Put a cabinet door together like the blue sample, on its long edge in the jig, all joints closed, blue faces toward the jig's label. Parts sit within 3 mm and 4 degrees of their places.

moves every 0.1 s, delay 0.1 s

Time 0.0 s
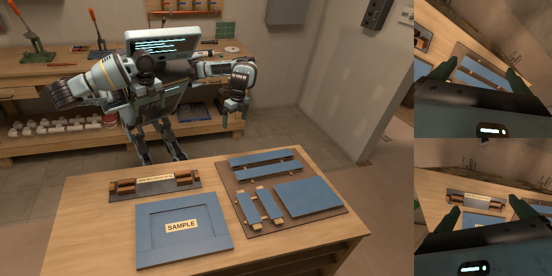C538 R447641475500600500581500559110e377611455 L541667494500600501580500560110e560626566

hold
R500498500e503504497 L500497500
R500492500e509509492 L500491500e501502498
R499485500e513508490 L500484500e501501497
R500479500499500500500e514502492 L500479500e499493498
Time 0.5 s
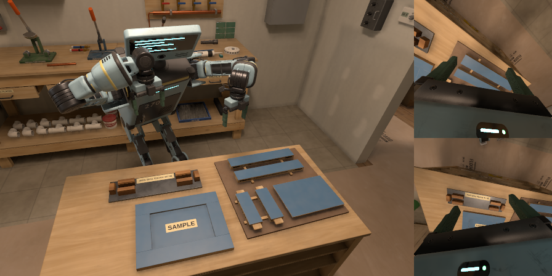C538 R447637475501600500581500559110e380613453 L540663494500600501580500560110e560626566

R500474500e512494496 L500473500499500499500e497487498
R499474501e506486500 L500474501e497486498
R499476501e500479503 L500476501e497484498
R500478500e498478503 L499478500e496483499
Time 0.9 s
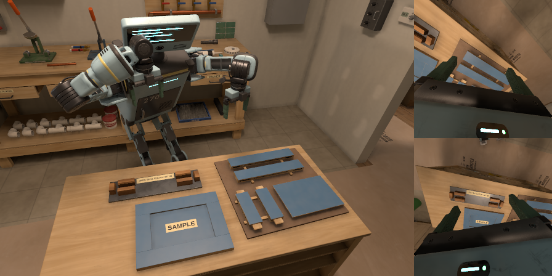C538 R447625476501600499581500559110e383607452 L541651494501600500580500560110e559619565

R500478500500500500500e498478503 L499477500e496482499
R500477500e498477504 L500477500e495480500
R500478500e498478504 L500478500e495480501
R500480501e498480504 L500480500e495481501
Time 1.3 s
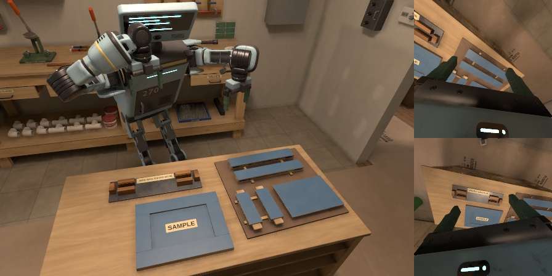C538 R447617476501600499581500559110e382600454 L540642494501600500580500560110e558613565

R500482500e498482504 L500483500e495483501
R500484499e498484503 L501485500e495486500
R501487499e499487503 L501488499e494487501
R501494499501500500500e498490502 L500495499501500501500e494490501
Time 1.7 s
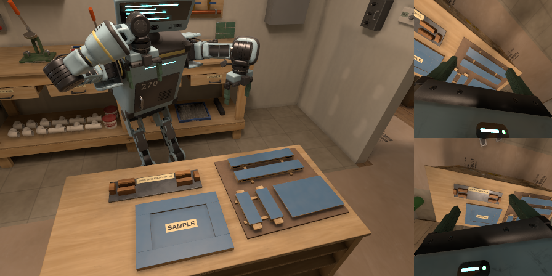C538 R447608476501600499581500559110e382590456 L540634494501600500580500560110e555604565

R501501499 L500502499e497498500
hold
L500502500
R500496500
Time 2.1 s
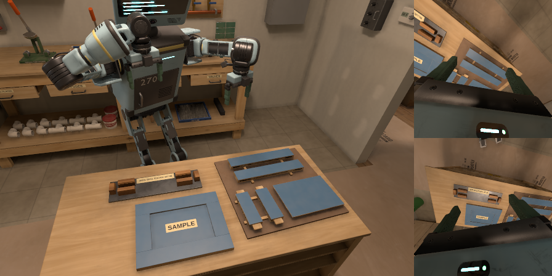C538 R447609475500600500581500559110e381590456 L541635493500600501580500560110e554604565

L500498501
B501501498
B508502488
B518505472
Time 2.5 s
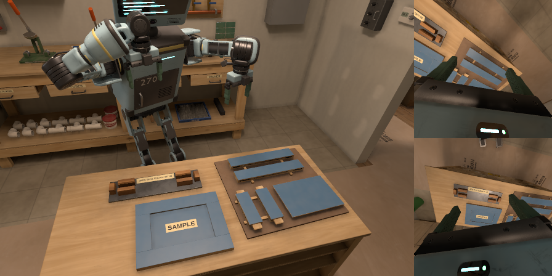C538 R446609475501600500582500558110e381590456 L540635492500600501581500558110e555604563

B528508457
B535510445
B541511436
B544512431
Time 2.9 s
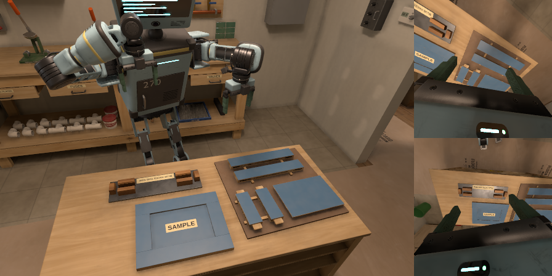C538 R441609463501600500590500544110e373590455 L536635465500600501589500545110e562604533

B545512431
B542511435
B537510442
B529508453
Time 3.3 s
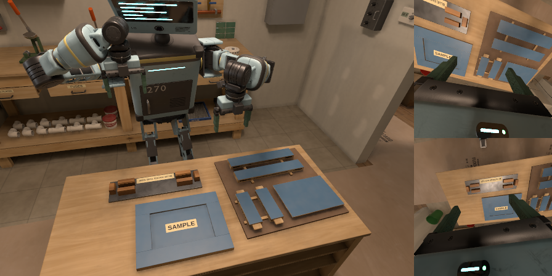C538 R432609449501600500597500526110e363590456 L526635433500600501596500526110e564604495

B520506467
B510503484
hold
hold
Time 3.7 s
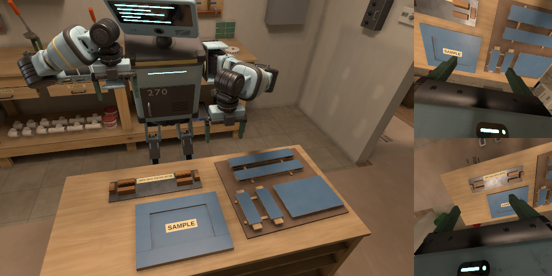C538 R428609446501600500598499519110e360590457 L521635423500600501598500520110e563603483

hold
hold
hold
R504504497501503499460e499498500 L503504503500497501462
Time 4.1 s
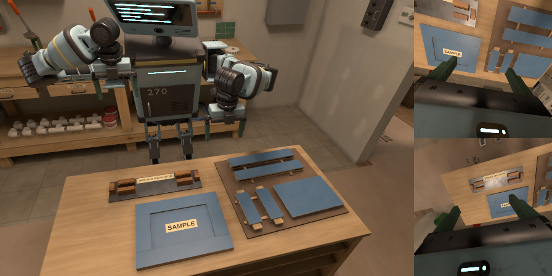C538 R428609447501600500598500520110e360589457 L521635424500600501598500520110e563604484

R509509495502506498460e499494503 L507507508500494502500e513500509
R516516491503510497460e501492503 L512513513500489503500e521501515
R522522487503514496460e503492501 L516519517500485504500e527507520
R525526484504516495471e506496499 L519522520500483505500
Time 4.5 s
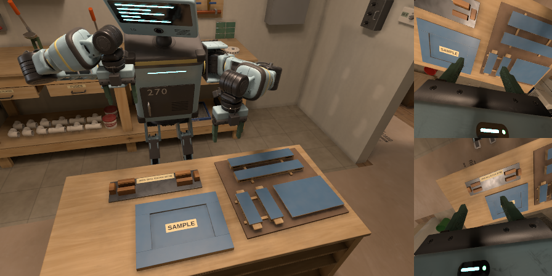C538 R435616443505600503600495505061e361587457 L525641429496600500593503535072e572605489

R526527483504517494500e509504494 L520522520500482505500
R526527483505517494500e511511491 L519523520500482505500
R526525484504517494500 L519521520499482505500
R526527485505517495500 L520525521500482505500
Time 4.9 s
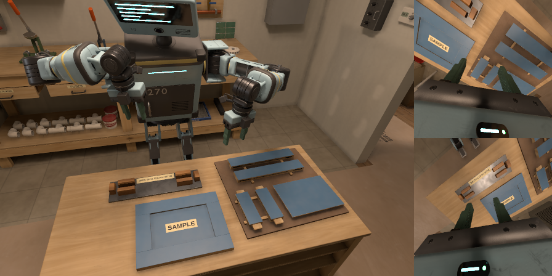C538 R446628435515599508597487479046e366590454 L534651438489599498580510559072e584612501

R526522487505517496500 L521521520500482504500
R525517492507516498500e518514490 L522523521501482503500
R523512496509515500500e520512491 L523525522502482503500
R522508499510515501500e522505493 L524525522503481503500e515513531
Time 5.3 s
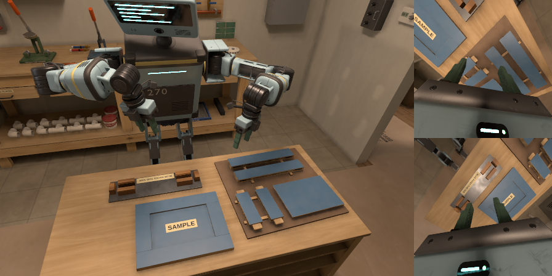C538 R455635431520597513589487457046e371594451 L542660446485599495563513577072e591616511

R522505501511515502500 L525524522503481502500
R522506502511514502500 L525525523503482502500
R522504502511514502500 L524524522502482502500
R522504502511514502500 L524524522502482502500
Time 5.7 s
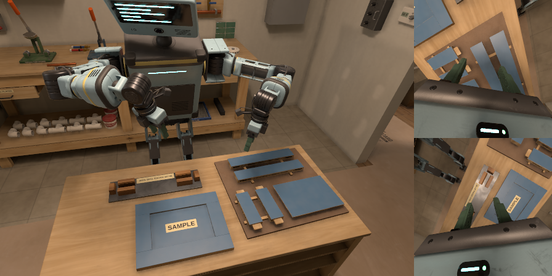C538 R466638432522594525576500435046e384597447 L555672457483598494535511593072e599621529

R523505502511514502500 L525524522503482503500
R523505502511515502500 L527525522504482503500
R522504501512515502500 L527525522504482504500
R520503498512514502500 L527525522504482504500
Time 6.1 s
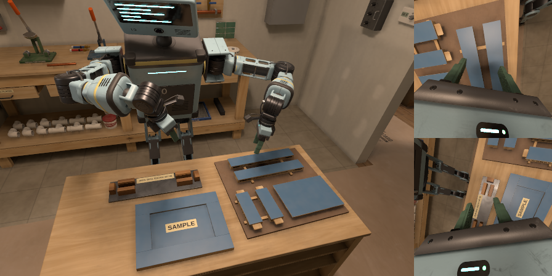C538 R476640432526589536559515421046e393600446 L566683467480598495507507599072e601622542

R519502495512513501500 L527524522504482504500
R518501493512513501500 L526523521503483504500
R518500492513513500500 L525522520503485504500
R517501492513513500500 L519517515503488503500
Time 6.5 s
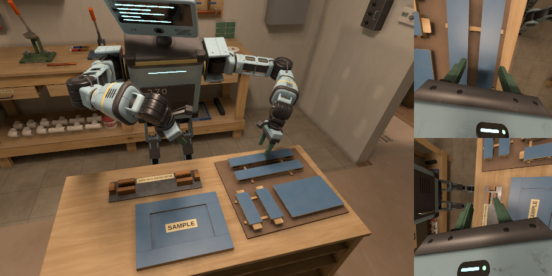C538 R483640430532583545544529415046e399602445 L576692475476597494484502599072e602622551

R517501491513513500500 L512511510502492502500
R517500491513513500500 L506505504
R517500491513513501500 L502501501500499500500
R517500491513513501500
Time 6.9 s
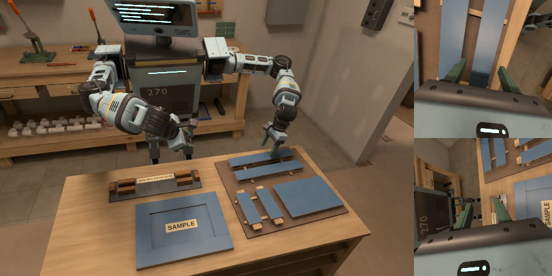C538 R492641425543572555525549416046e410608446 L581696478474597494474499597072e602621555

R518500491512513500500
R517500491512513500500
R516500491512512500500
R512500493509509500500
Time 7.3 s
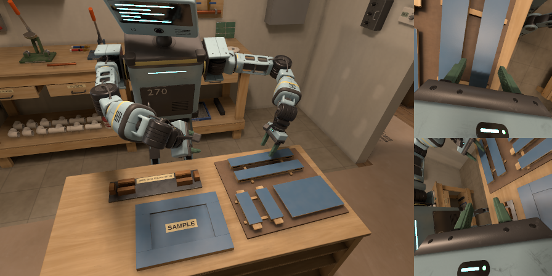C538 R498641422553562558511562423046e416610447 L581696478475597494474499597072e602621555

R508500496505506500500
R504500498502503500500
hold
R500500500500500500500
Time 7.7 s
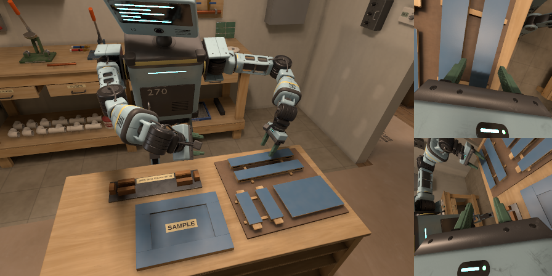C538 R501641420557558558505568427046e421612449 L581696478475597494474499597072e602621555

R500500500
hold
L499501500
L499503500
L498506500
L496510500
L495515500
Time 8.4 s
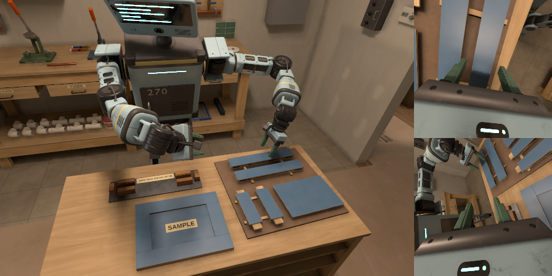C538 R501641420557558558505568427046e421612449 L580698478475597494474499597072e602622555

L494518500
L494519500
L495519499
L496517498
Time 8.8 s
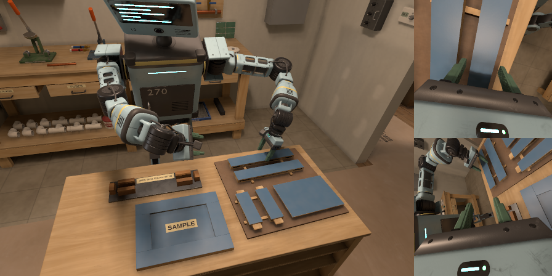C538 R501641420557558558505568427046e421612449 L578705478475597494474499597072e602624552

L497513499
L498508499
L499504500
hold
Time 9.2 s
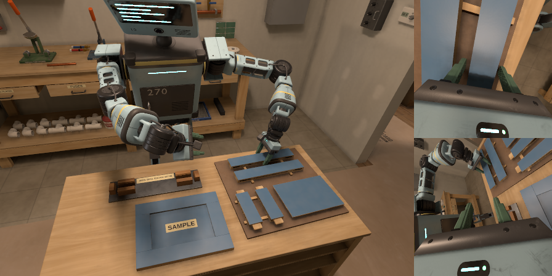C538 R501641420557558558505568427046e421612449 L577710478475597494474499597072e602626551

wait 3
L500500500500500500460
L500500500500500500460
L500500500500500500460
L500500500500500500460
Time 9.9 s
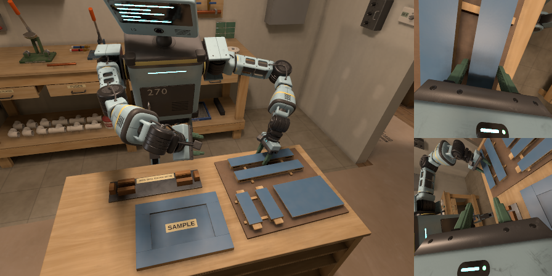C538 R501641420557558558505568427046e421612449 L576710478475597494474499597057e602626551

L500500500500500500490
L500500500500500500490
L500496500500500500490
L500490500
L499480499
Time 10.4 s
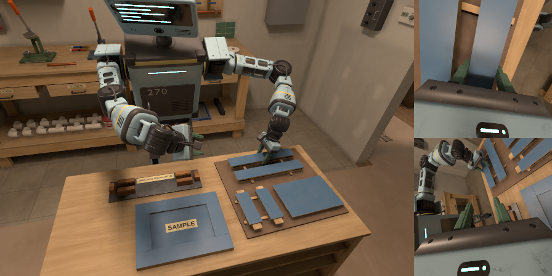C538 R501641420557558558505568427046e421612449 L577709478475597494474499597055e602625551

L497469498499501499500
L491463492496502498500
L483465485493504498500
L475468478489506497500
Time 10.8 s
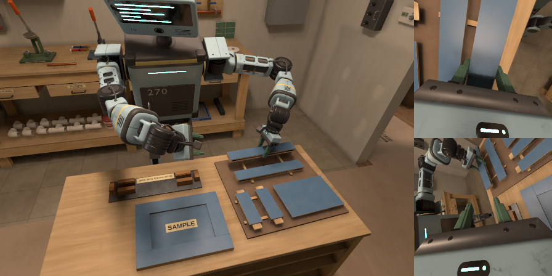C538 R501640420557558558505568427046e422612449 L572695475477597489477505597055e602622553

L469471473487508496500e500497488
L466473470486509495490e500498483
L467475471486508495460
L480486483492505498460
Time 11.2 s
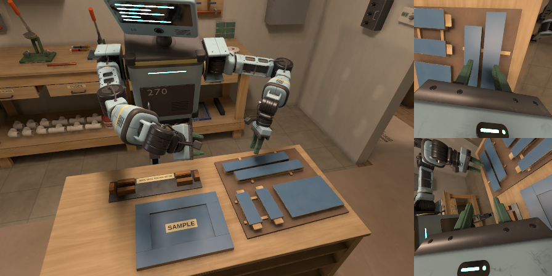C538 R501641420557558558505568427046e421612448 L558683462481594472490526596030e602622547

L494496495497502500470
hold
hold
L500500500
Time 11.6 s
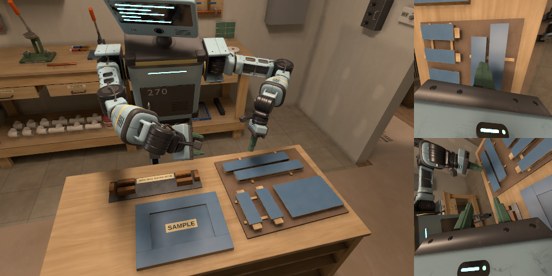C538 R501641420557558558505568427046e421612448 L557682461481593470492529595000e602622546

L502501501501500500540
L507505504502498499540
L515511508505496498540
L524518513508495496540
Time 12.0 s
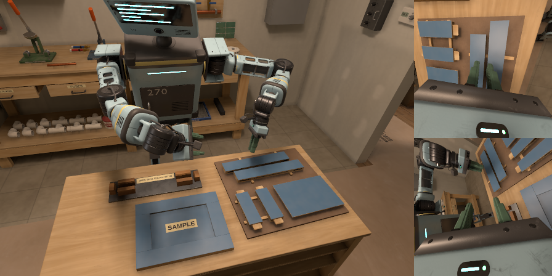C538 R501641420557558558505568427046e421612448 L560684463483595473490525596032e602622547

L532524517511493495532
L537527519512492494500
L537527519513492494500
L535525519512492494500
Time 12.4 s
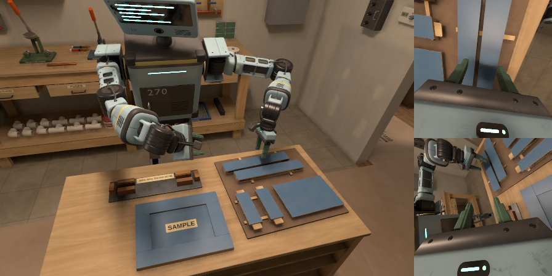C538 R501641420557558558505568427046e421612448 L575695471493599489480510598064e602623548

L530522517510493495500
L522516512508494496500
L513509507505497497500
L506504503
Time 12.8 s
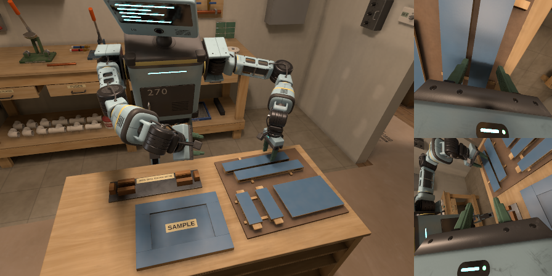C538 R501641420557558558505568427046e421612448 L585702476500600501473499596064e602625547

hold
hold
L499502500500499500500
L499504500
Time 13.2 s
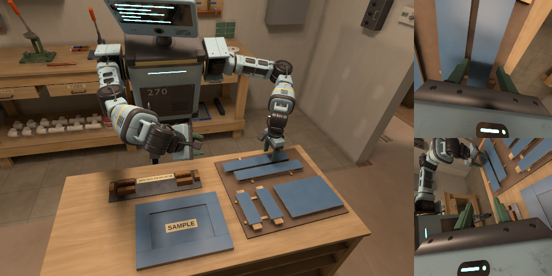C538 R501641420557558558505568427046e421612448 L586703476500600501472499596064e602625548

L500509500
L500512500
L499514500
L499513499
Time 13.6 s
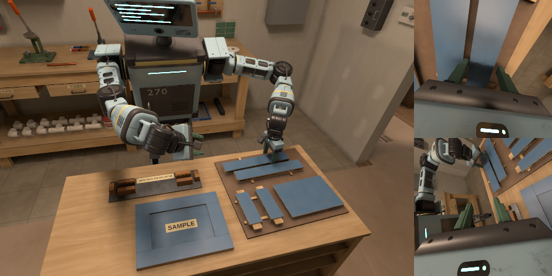C538 R501641420557558558505568427046e421612448 L585707476500600501472499596064e602626547

L500510499
L501507500
hold
L500501500
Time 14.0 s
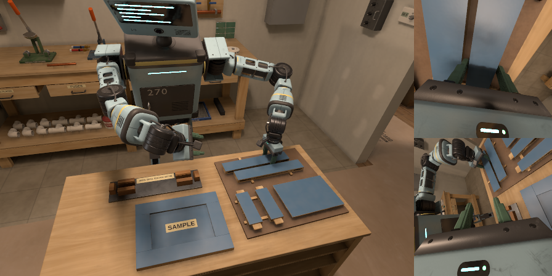C538 R501641420557558558505568427046e421612448 L586711476500600501472499596064e601627546

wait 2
L500500500500500500460
L500500500500500500460
L500500500500500500460
L500500500500500500490
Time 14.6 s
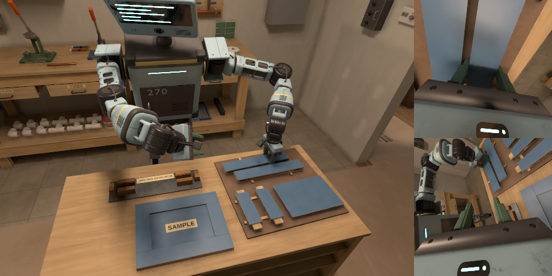C538 R501641420557558558505568427046e421612448 L586711476500600501472499596055e601627545

L500499500500500500490
L500493500500500500490
L499484500
L497472498499501500500
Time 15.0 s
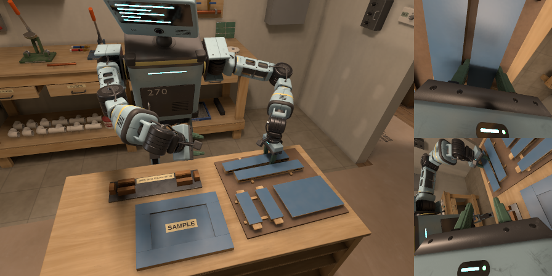C538 R501641420557558558505568427046e421612448 L585708476500600501472499596055e601627546

L494463495497502500500
L485462486494505499500
L476466479492508498500e500493492
L469469472490511498500e500495488
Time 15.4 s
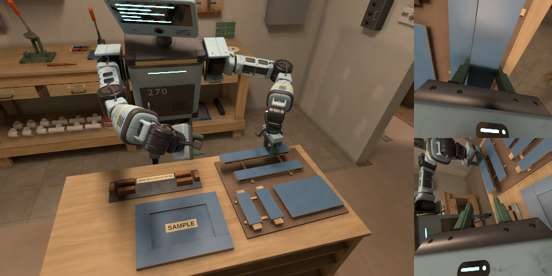C538 R501641420557558558505568427046e421612448 L579693471502600493479507598055e602623546

L466470469488513498500e499497484
R499501499502501500500 L464471468487513497500
R497501499504502501500 L464471468487512497500
R497503499507504501500 L464471468487513498500
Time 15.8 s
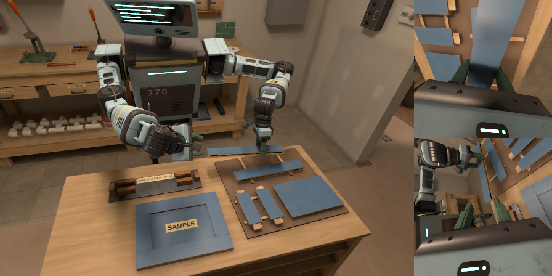C538 R501641420558557559504570429046e421613448 L564680457504596474499526597055e601623538

R498507501509506501500 L464471468487513498500
R505513508510506501500 L464470468487513497500
R514517515509505501500 L464470469487513497500
R521521521506503501500 L465472471488512497500
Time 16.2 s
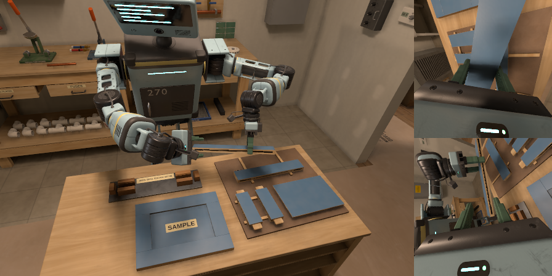C538 R503646423562549561497579439046e418619447 L548667443501589455519544588055e598623526

R525522526504502501500 L468473472488511498500e491495475
R525521527 L475479479491509499500
R523518524501501500500 L484486487494506499500
R522515522 L492493494
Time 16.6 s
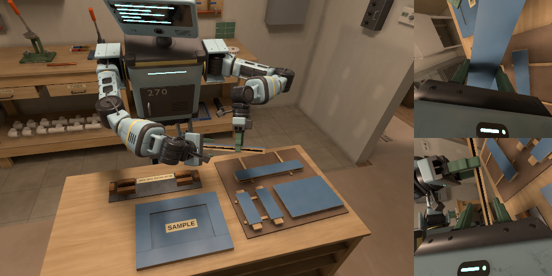C538 R514655434563547562495581442046e419625448 L537658434497583444532554578055e594621518

R519514519
R514511514
R509507509
hold
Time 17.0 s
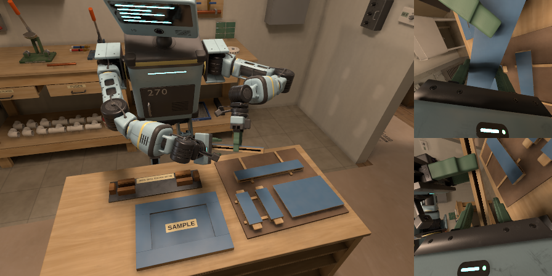C538 R520660440563547562495582442046e421628449 L536658433497582443532555577055e594621517

R501501501
hold
hold
R500500500500500500460
R499500500500500500460
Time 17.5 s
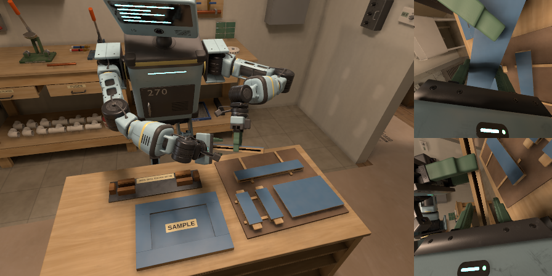C538 R521660441563547562495581442043e422628449 L536658433497582443532555577055e594621517

R499500500500500500460
R500500500500500500472
hold
hold
hold
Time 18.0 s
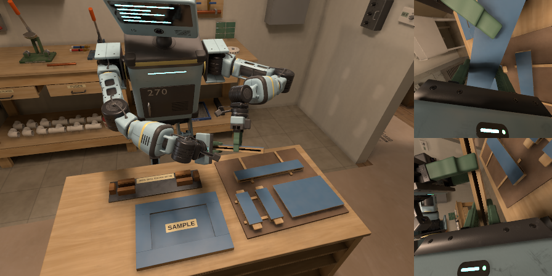C538 R521660441563547562496582442019e422628449 L536658433497582443532555577055e594621517

hold
L500499500500500500517
hold
hold
hold
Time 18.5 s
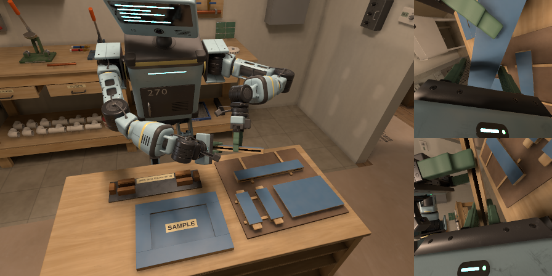C538 R521660441563547561495581442019e422628449 L536658433497582443532555577072e594621517

hold
L500500501
R499499500 L500496504
R498500500499500500500 L500489508
R492503500497499500500 L501485512500502499500
R483508500493497501500 L503484514502505498500
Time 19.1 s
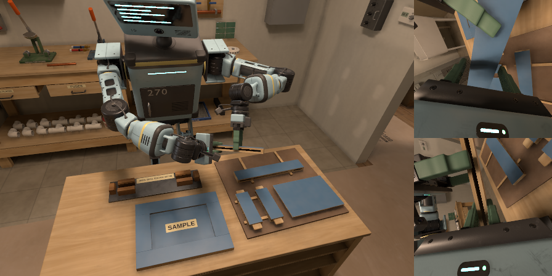C538 R520660441563548561495581441019e420628449 L536654436497582443532555577072e595619519

R473514499489495502500 L505488512504508495500
R464517499486494502500 L506497508505511493500
R459520498484494502500e461491492 L508506504506513492500
R458521498484493503500 L509510502506515491500
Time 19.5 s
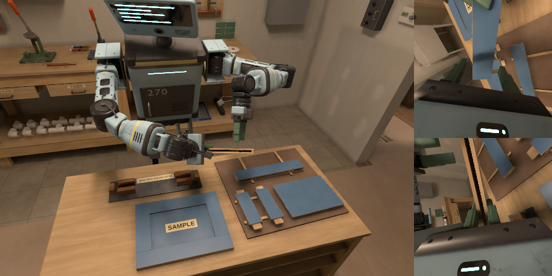C538 R507667441557560556498569427019e405626445 L539651440496586449547547575072e596617521

R459520498484493503500 L510515496506515491500
R459521498483493503500 L510525489507515492500
R459520498483493503500 L510531482507515492500
R458520498484493503500 L509536478507515492500
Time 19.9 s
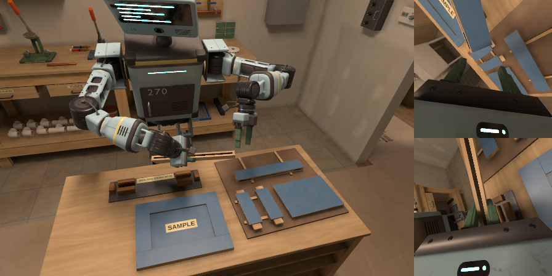C538 R489676440549576544504548412019e389622445 L543660437496591458568533565072e594619518

R458520497484494503500 L509539476508515492500
R459520497483494503500e466489504 L508538473508515493500
R459519497483493503500e468489506 L506537471508515493500e481508470
R459519497484493503500e468492508 L503536469508515493500
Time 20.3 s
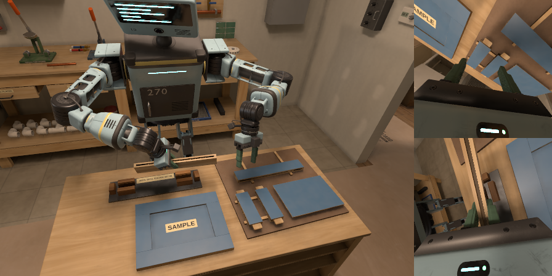C538 R471685439541587527512525404019e374618447 L547677426498595470585517550072e587624506

R461518497484494502500e470494509 L502533467507515493500
R464521498486495503500e473498509 L502535469507514494500
R473518498489496502500e481500507 L502528474506512495500
R484514498494497501500 L501519481504508496500
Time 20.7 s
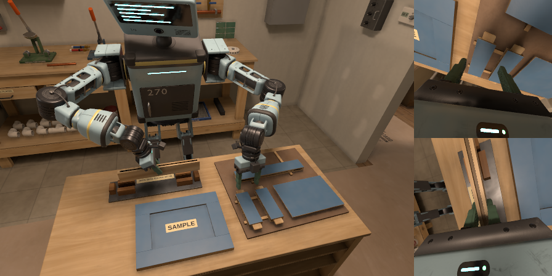C538 R454694439536593510520503402019e363617451 L548691413502598481595504532072e575628492

R493509499497499501500 L501511490502505497500
R498503500 L500504496
hold
hold
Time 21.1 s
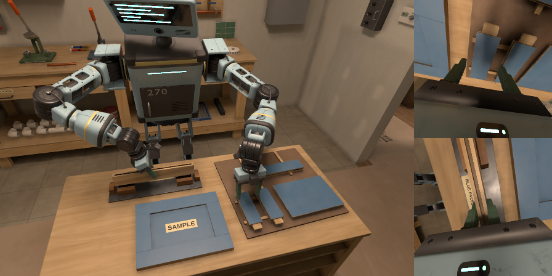C538 R452697438535593507521499402019e362617451 L548696409504599484597500525072e571629489

hold
R500501500 L501502499
R500503500501500500500 L501506499
R500507500 L501511498
